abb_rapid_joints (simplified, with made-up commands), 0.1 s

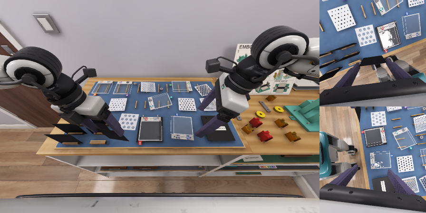R joints 98 56 -87 126 -78 82 -2, 363 -152 1021, 3 24 -97, 95 -30 -5, 114. L joints 111 61 -106 132 -78 77 58, 333 194 990, 0 -14 -99, -19 -97 14, 99. Torso joints 389. Base. Head 0 50. Camera 147 0 1354, 64 0 -77, 0 -100 0
T_ROB_R: MoveAbsJ [98.0,56.3,-86.8,126.1,-77.6,81.8,-1.7], v10, fine, tool0;
T_ROB_R: g_MoveTo 114.0;
T_ROB_L: MoveAbsJ [111.1,61.2,-106.4,132.1,-78.1,77.3,57.6], v10, fine, tool0;
T_ROB_L: g_MoveTo 99.3;
Set_torso [389.4];
Set_base [0.0,0.0,0.0];
Set_head [0.0,50.1];

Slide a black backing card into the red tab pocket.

T_ROB_R: MoveAbsJ [94.9,52.6,-87.4,127.6,-80.3,76.7,-5.2], v300, fine, tool0;
T_ROB_L: MoveAbsJ [108.8,63.7,-105.0,131.8,-76.8,72.9,47.6], v100, fine, tool0;
T_ROB_L: g_MoveTo 93.5;
Set_head [0.1,50.0];
